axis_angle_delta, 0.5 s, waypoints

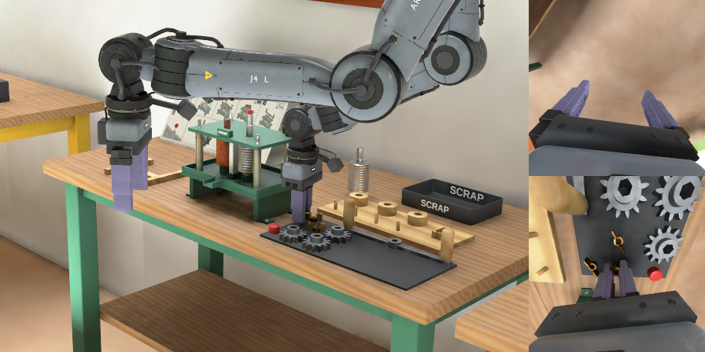R 290 -388 31, 0 0 -100, 44 90 0, 14. L 537 139 243, 0 0 -100, 0 100 0, 94. Camera 230 1414 673, 8 -95 -29, -100 -9 2

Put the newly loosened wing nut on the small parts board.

right position: 0.0 0.0 -1.3; rotation: -0.36 -0.93 0.05 0.2; gripper: 3.2
left position: 0.0 0.0 0.0
